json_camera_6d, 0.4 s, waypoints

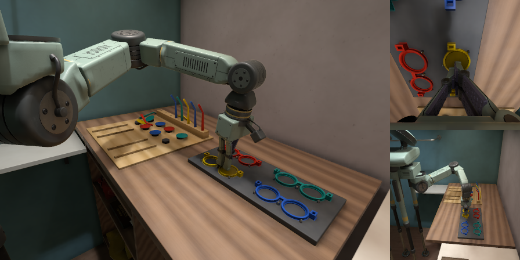R 86 91 580, -13 87 48, -77 22 -60, 0. Base. Camera 1135, 3 -93 -37
{"arm": {"position": [0.086, 0.091, 0.580], "rotation": [0.631, 0.449, -0.633, -0.765, 0.223, -0.604], "gripper": 0.000}, "base": [0.000, 0.000, 0.000]}

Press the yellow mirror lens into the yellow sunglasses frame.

{"arm": {"position": [0.086, 0.084, 0.578], "rotation": [0.629, 0.447, -0.636, -0.766, 0.219, -0.604], "gripper": 0.000}, "base": [0.000, 0.000, 0.000]}
